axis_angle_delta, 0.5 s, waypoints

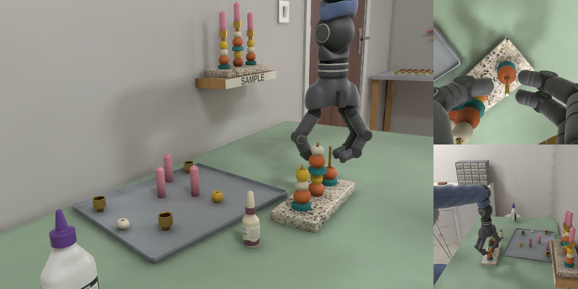R 566 -418 79, -1 0 -100, -84 -55 0, 30, tips 0 -28 158, 15 25 161, -15 25 161. Base. Camera 461 391 343, 40 -87 -27, -91 -41 -4

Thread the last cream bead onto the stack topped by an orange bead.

position: 6.1 5.5 6.4; rotation: 0.00 0.02 -1.00 8.4; gripper: 3.0; thumb: 0.0 0.1 0.1; index: 0.0 0.0 0.0; middle: 0.0 0.1 0.0
base: 0.0 0.0 0.0
